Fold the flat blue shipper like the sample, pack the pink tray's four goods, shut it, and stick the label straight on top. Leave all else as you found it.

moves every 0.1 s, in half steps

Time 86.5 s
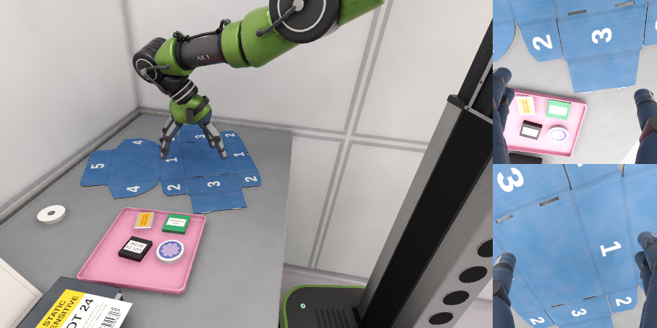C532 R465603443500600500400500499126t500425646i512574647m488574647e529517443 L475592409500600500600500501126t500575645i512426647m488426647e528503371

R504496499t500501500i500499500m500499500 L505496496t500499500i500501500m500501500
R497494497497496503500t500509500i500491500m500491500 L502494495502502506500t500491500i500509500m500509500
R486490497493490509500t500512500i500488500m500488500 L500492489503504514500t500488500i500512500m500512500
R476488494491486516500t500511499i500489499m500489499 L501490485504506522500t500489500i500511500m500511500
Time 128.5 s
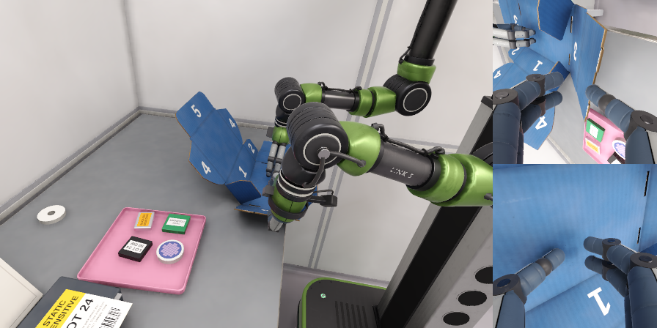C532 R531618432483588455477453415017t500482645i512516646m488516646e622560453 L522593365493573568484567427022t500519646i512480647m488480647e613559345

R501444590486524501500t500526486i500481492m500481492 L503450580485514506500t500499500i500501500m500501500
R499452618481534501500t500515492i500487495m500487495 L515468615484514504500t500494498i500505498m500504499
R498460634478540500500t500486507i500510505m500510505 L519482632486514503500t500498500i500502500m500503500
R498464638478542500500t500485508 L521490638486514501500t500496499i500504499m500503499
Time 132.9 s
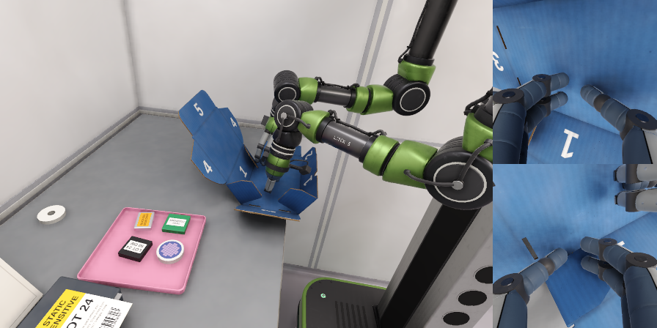C532 R522617446469588464473455415014t500483646i512514646m488514646e620560453 L529620421500587549466546418013t500515645i512485647m488485646e597559349

Lt500517505
Rm500502501
hold
Lt500517504
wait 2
Lt500518504
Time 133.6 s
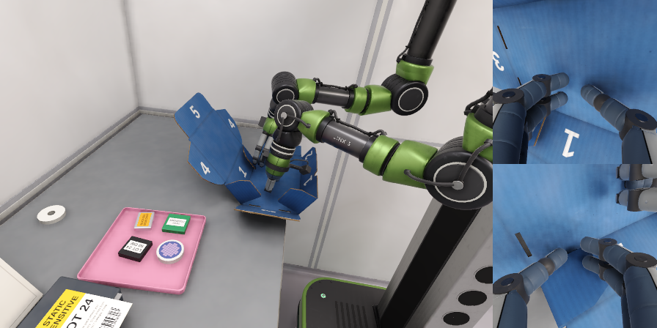C532 R521617445470588464476456413015t500483646i512514646m488515647e619560453 L529620421500587549466546418013t500515646i512485647m488485646e597559349

hold
R496502501
R497504503m500501500
hold
Lt500519504
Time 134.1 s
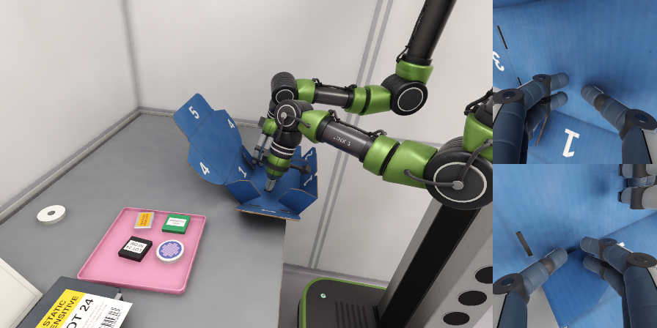C532 R520618446470588464476456413015t500483646i512514646m488516647e619560453 L529620421500587549466546418013t500515646i512485647m488485646e597559349

hold
hold
R527486520494514500500m500499499
R552472540487530501500
R563466561480540499500
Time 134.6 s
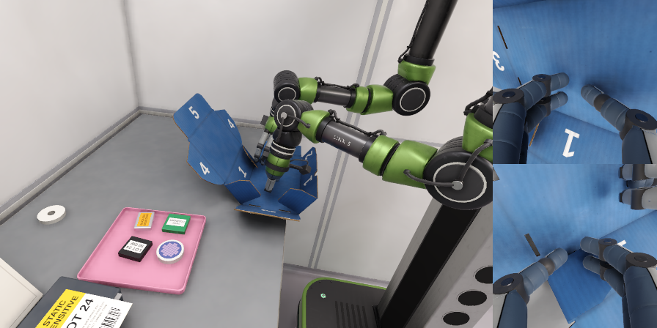C532 R522617447469588464473455415015t500483646i512514646m488516647e622560453 L529620422500587549466546418013t500515646i512485647m488485646e597559349

R555470575478544500500
R533478590478540500500 Lt500519503
R520486600482534503500 Lt500519503
R533480586493524509500 L500512496
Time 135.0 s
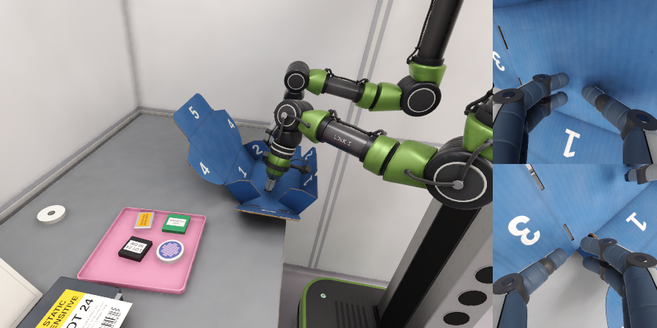C532 R530612460460583462454446430015t500483646i512514646m488515646e629560451 L529620422500587549466546418014t500516645i512485647m488485646e597560349

R562472560502514516500
R599460528513508523500 Lt500519504
R623454506521504526500
R634462491531502524500 Lt500519505
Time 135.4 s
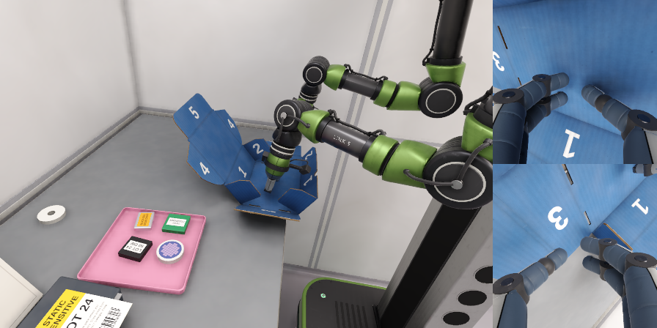C532 R543606470448579468455442432015t500483646i512514646m488515646e644557444 L529620422500587549466546418014t500516645i512485647m488485646e597560349

R637476483537502522500
R638504479537502522500
R634526476534500526500
R616548474525496527500
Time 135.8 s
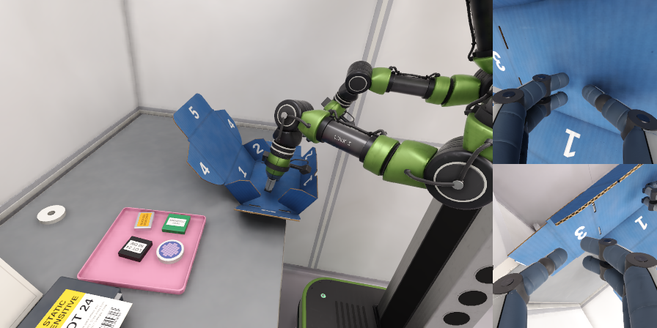C532 R565605468437576484461451422015t500483646i512514646m488515646e673543435 L529620422500587550466546418014t500516645i512485647m488485646e597559349

R589564476520494524500
R534586482509494518500
R484596491502494512500
R439566504499494503500
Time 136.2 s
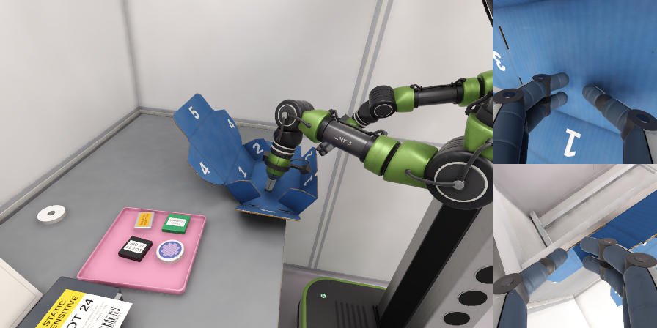C532 R574617465429569487469453417015t500483646i512514646m488515646e683535433 L529619422499587550466546418015t500517646i512485647m488485646e597559349

R421518512496494495500
R410478507493490483500
R411460496490484474500 Lt500518504
R414458478488476468500
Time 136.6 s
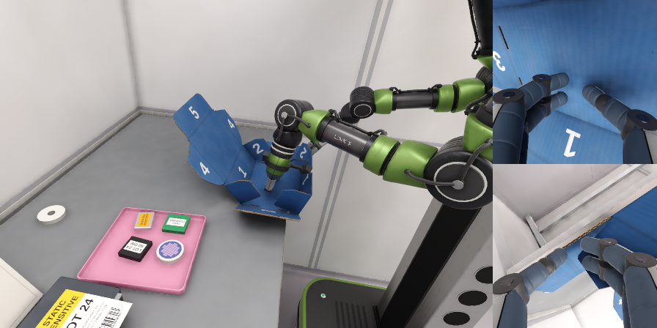C532 R561618466434573482470452417014t500483646i512514646m488514646e672544438 L529619422500587549466546418014t500517646i512485647m488485646e597559349

R421464462484472463500m500501501 Lt500517504
R430474446485468463500
R438482434485468463500
R450492421490466463500
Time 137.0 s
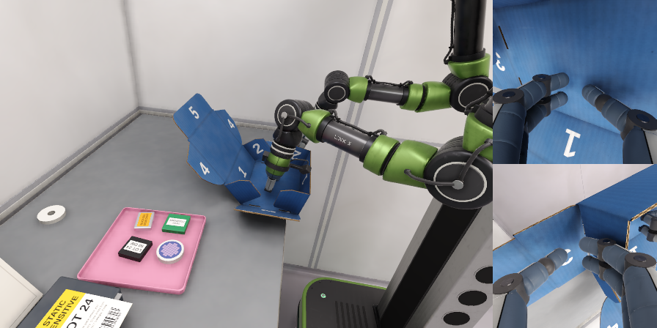C532 R550614458454582466474451416014t500483646i512513646m488515647e656553446 L529620422500587549466546418014t500516645i512485647m488485646e597559349

R463500411494468464500i500503501
R490514409499468464500
R515524417503470469500
R522522442502478478500
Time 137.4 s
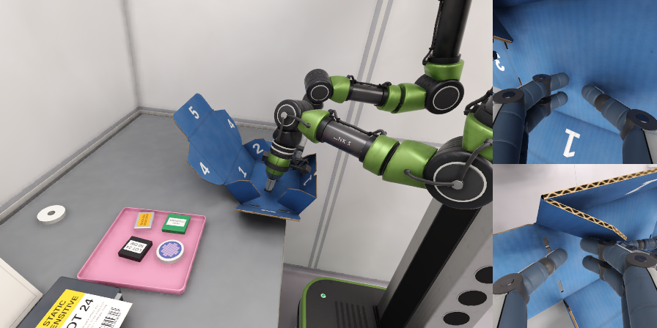C532 R548616444477588459480455413014t500483646i512514646m488515647e643558453 L529620422500587549466546418014t500516645i512485647m488485646e597559349

Ri500503501
hold
hold
Ri500501500
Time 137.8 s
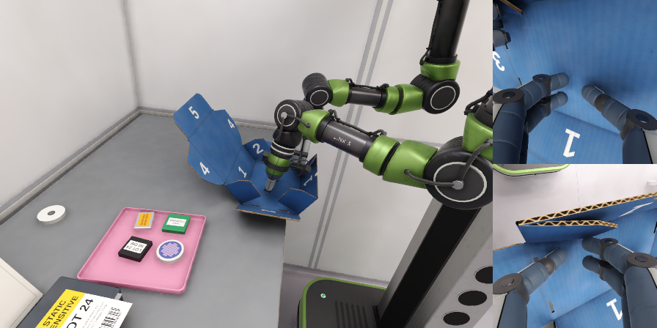C532 R550617441484590458482456412015t500483646i512516647m488515647e641558454 L529620422500587549466546418014t500516645i512485647m488485646e597559349

hold
hold
R483486528493500498500
R471472558485498499500
R479470590478498500500
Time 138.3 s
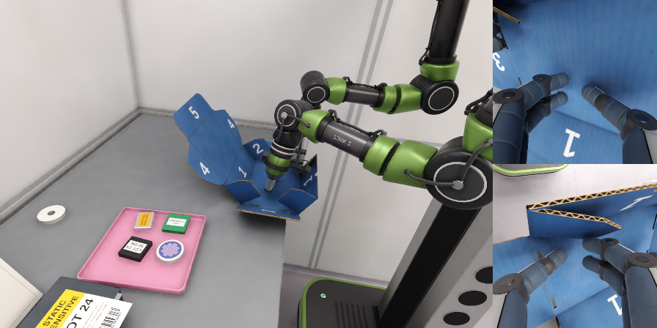C532 R548615444485588455482453413015t500483646i512516647m488515647e639558453 L529620422500587549466546418014t500516645i512485647m488485646e597559349

R501478603476496499500t500497500i500503500m500504500
R533492605476496499500t500491500i500509500m500510500 Lt500518505
R557500602478496500500
R579508598481494501500
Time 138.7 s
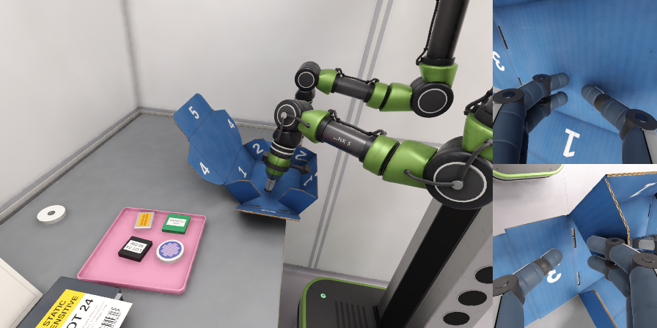C532 R551613460486581443484441421029t500476646i512523647m488522647e636559447 L529620422500587549466546418014t500516646i512485647m488485646e597559349

R591514591485490499500 Lt500518504
R586526582487490499500
R570538569490492495500
R542554552492496495500
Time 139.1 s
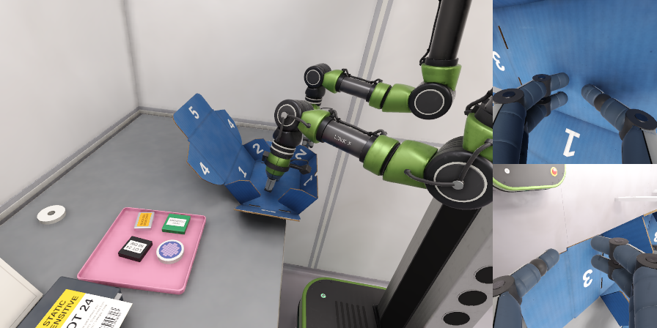C532 R564616474489575435487434426034t500474646i512525647m488525647e634558442 L529619422500587549466546418014t500516646i512485647m488485646e597559349

R510564537495500493500
R478550526498500494500
R456526519
R449494513
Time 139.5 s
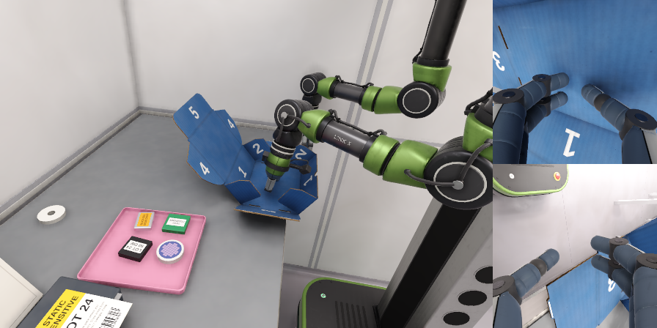C532 R564624480492574433486433427034t500474646i512525647m488525647e629559447 L529619422500587549466546418014t500516646i512485647m488485646e597559349

R454468507502502499500 Lt500519503
R463442497503504503500
R467418487504506505500
R465398475503508507500
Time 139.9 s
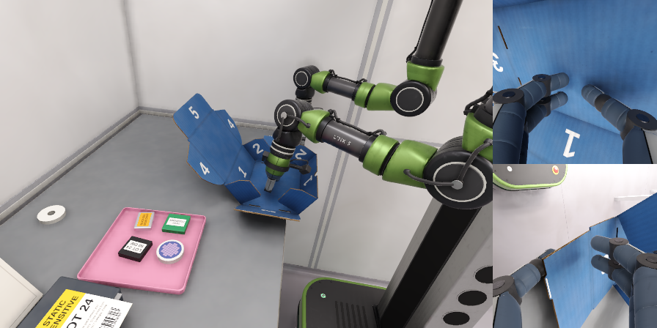C532 R557617480490575434485434427034t500474646i512525647m488525647e626560449 L529620422500587549466546418014t500516645i512485647m488485646e597559349

R458386463504510509500
R451386446502510512500t500500499
R450394427501512514500
R452406409500514517500
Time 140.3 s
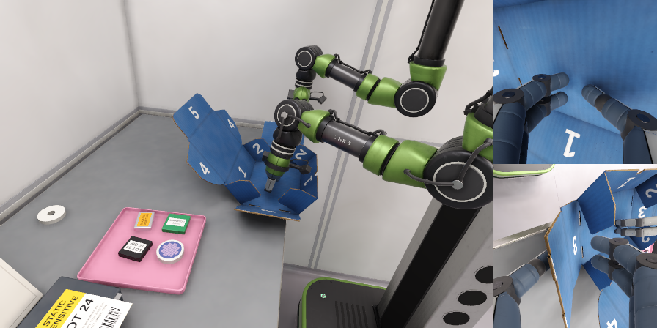C532 R549599473482576437485435426035t500473646i512525647m488525647e628560449 L529620422500587549466546418014t500516645i512485647m488485646e597559349

R455420395498514518500 Lt500518504
R457438384500514517500
R462456386499512515500i500499500m500499500
R482476447t500505499i500495499m500495499
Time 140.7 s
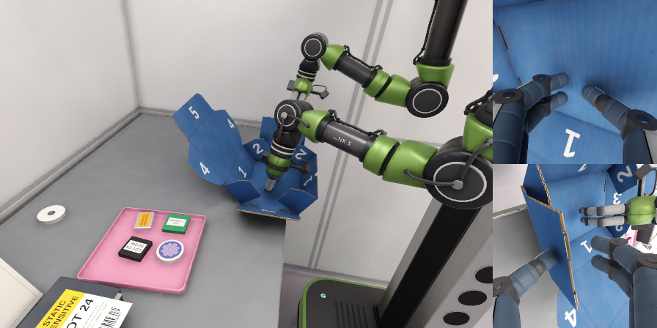C532 R542588456470574440485434426035t500473645i512525647m488525647e634559448 L529620422500587549466546418014t500516645i512485647m488485646e597559349

R500492522
R515508582498500501500t500505499i500495499m500496499
R520522606499498496500t500504499i500496499m500497499
R522534612501498497500t500499501i500502500m500502500
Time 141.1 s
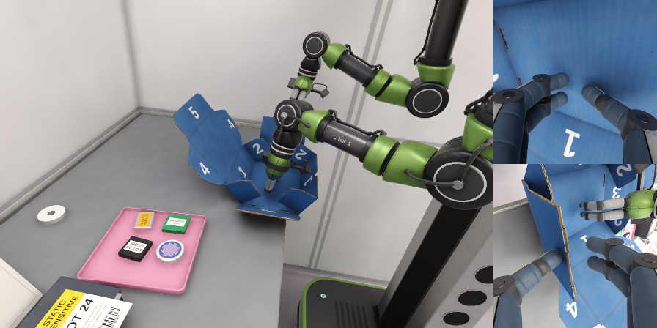C532 R543588463468573439485433427025t500478644i512520646m488520646e633559448 L529620422500587549466546418014t500516645i512485647m488485646e597559349

R521542610504500499500m500503501
R521544610507502502500
R517538603511502502500t500495501i500506501m500506501 L500506496
R509504563517494511500t500487500i500514500m500513500 L502478495
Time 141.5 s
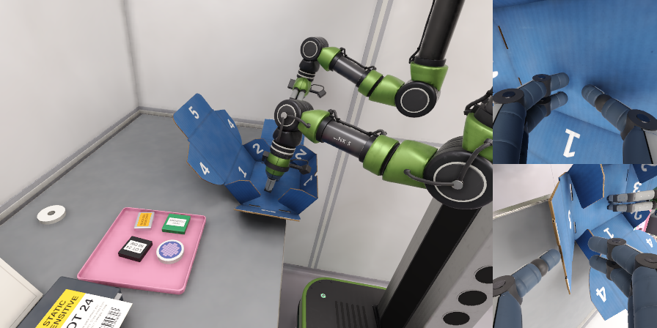C532 R546594481468574441485434426031t500475646i512523646m488524647e628560448 L529620422500587549466546418014t500516645i512485647m488485646e597559349

R499468515522484519500t500486500i500515500m500515500 L501446491t500523504i500495500m500495500
R493444477527476526500i500511500m500511500 L489414483494496500500t500525502i500492500m500492500
R492438458530472527500t500498500i500502500m500502500 L473396474488490502500t500508499
R493452454531470524500t500495500i500505500m500505500 L456390464482484503500t500491497
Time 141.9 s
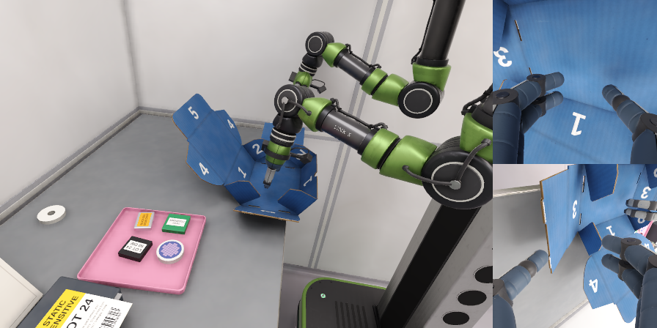C532 R545589481465578448501444417057t500462646i512537646m488537647e631559446 L527609420499588547468544416044t500540649i512479647m488479646e597560350

R491468456530468521500 L443398453478480504500t500485497m500498500
R488488459530466516500 L435428437476486505500t500488498
R487502460530464512500 L429462422475492508500
R486510458532464511500 L427496406475502508500
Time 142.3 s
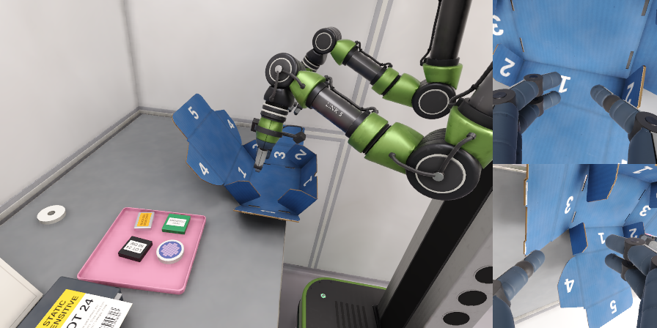C532 R543585475466582455522460411065t500458646i512540646m488540647e638558444 L517596410493593535474532409031t500525646i512477647m488477647e591558354

R486514458531464509500 L431514400476506509500
R488514458532464511500 L451516423
R488514458531464509500
R488512459531464509500
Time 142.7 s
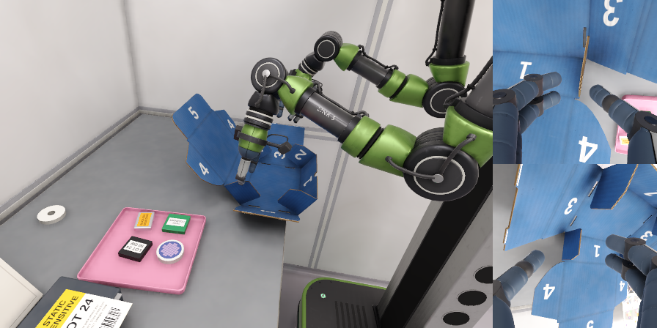C532 R541588468470588464542478412066t500458646i512541646m488541647e644557445 L507598397490596526470522407030t500525646i512477647m488477647e589558353

R488514459531464507500
R491514461530464505500 L502500499498500501500
R491514461529464502500t500496500i500504500m500504500
R493516460527464498500t500488500i500513500m500513500
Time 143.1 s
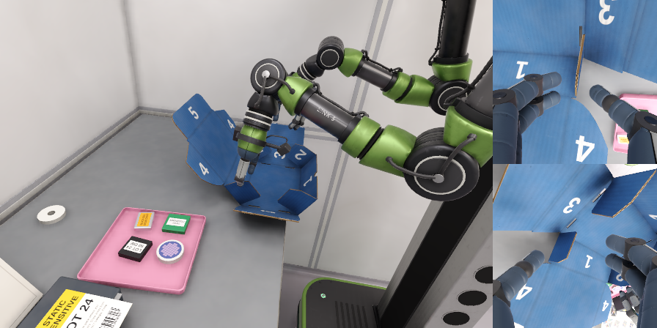C532 R539590463473592473558493419066t500458646i512541646m488541647e647556448 L507598397490596525470521407030t500525646i512477647m488477647e589558353

R494516462525464492500t500488500
R496516461525462486500i500509500
R496516463523464482500
R497516465524464478500
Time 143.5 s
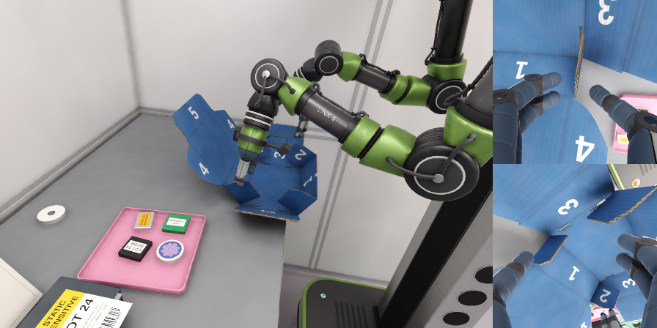C532 R538593456484597483575501434091t500446646i512553647m488553647e645557452 L507598397490596525470521407030t500525646i512477647m488477647e589558353

R500518466523466476500m500501500
R499518464522464474500
R501516465520466475500
R501510474514476482500
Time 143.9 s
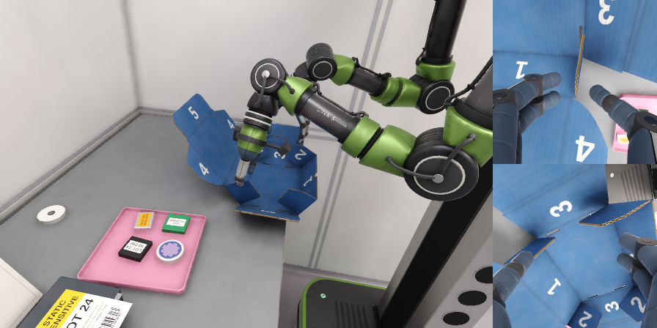C532 R538596451500600494587497450091t500445646i512554647m488554647e637559454 L507598397490596525470521407030t500525646i512477647m488477647e589558353

hold
R502502495
hold
hold
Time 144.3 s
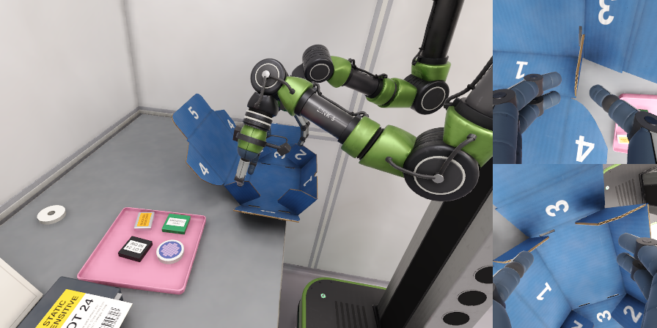C532 R538597450505600498589495455091t500445646i512554647m488554647e635559455 L507598397490596525470521407030t500525646i512477647m488477647e589558353

R502500499500500500500
L500502500t500496500i500504500m500504500
R499498498 L497516503500500496500t500494498i500504499m500504499
R499498496 L494532507499500492500t500497500i500503500m500503500
R499498496 L491544510498500488500t500494498i500504499m500504499
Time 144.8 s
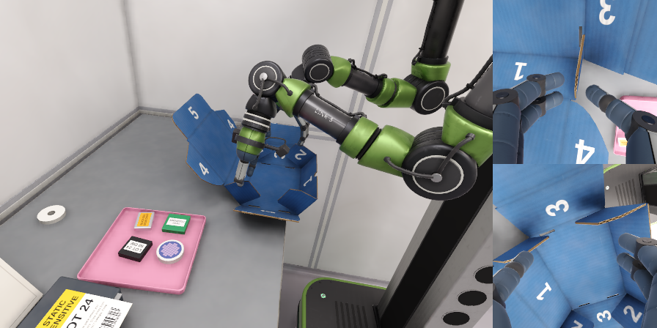C532 R538597449505600498589495455091t500445646i512554647m488554647e635559455 L507600397492597525471521407023t500520645i512481646m488481646e588558354

L492548512498500488500t500489496i500509497m500508497
R499500498 L495534508t500501500i500499500m500500501
L498518505t500505502i500497501
Lt500506503m500496502
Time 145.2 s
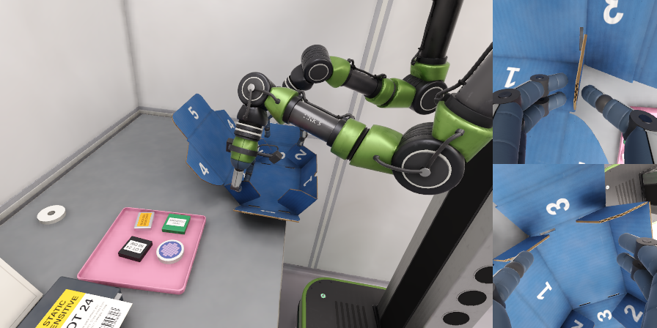C532 R538597449505600498589495455091t500445646i512554647m488554647e634559455 L505607399497597524472522407018t500518644i512483646m488483646e585557356

Lt500499501i500502501m500503500
Lt500496501i500504501m500505500
Lt500495500i500505500m500505500
Lt500495500i500506500m500505500
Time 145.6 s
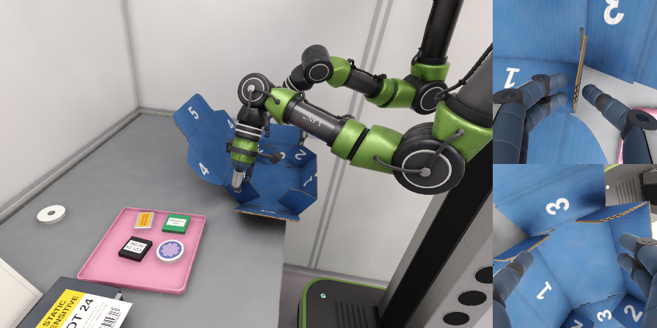C532 R538597449505600498589495455091t500445646i512554647m488554647e634559455 L505607399497597524472522407014t500516646i512485647m488486647e585557356

Lt500494500i500506500m500505500
Lt500495500i500505500m500505500
Lt500495500i500506500m500505500
Lt500494500i500506500m500505500
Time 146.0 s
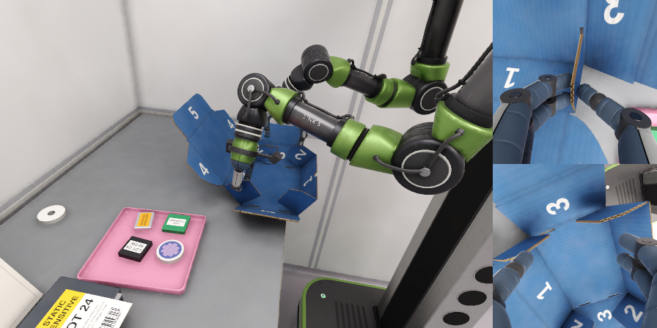C532 R538597449505600498589495455091t500445646i512554647m488554647e634559455 L505607399497597524472522407002t500510646i512491647m488491647e585557356

L504500499501500502500t500496498i500503498m500503498
L510502498501498513500t500489494i500508496m500508496
L520504496501498525500t500482489i500514492m500514493
L528504495501496536500t500481489i500515492m500515492
